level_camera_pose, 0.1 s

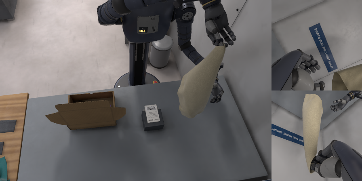R 301 486 451, 24 4 -97, 33 94 12, 0, tips 19 44 125, 22 55 127, 7 43 124, -13 47 122, -27 49 109. L 444 952 519, -73 -31 -61, -64 0 77, 31, tips 15 -24 124, 21 -70 126, 4 -70 125, -12 -71 121, -27 -72 110. Base. Camera 1196, 2 87 49, 100 -3 0
R575621363524504403533594512000t500500500i500500500m500500500r500500500l500500500 L611738380427469439436500577031t500500500i500500500m500500500r500500500l500500500 B500500500

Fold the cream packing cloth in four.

R575619363527501404526596509000t501533482i497477490m498494496l499500500 L611739380428466440436500577031
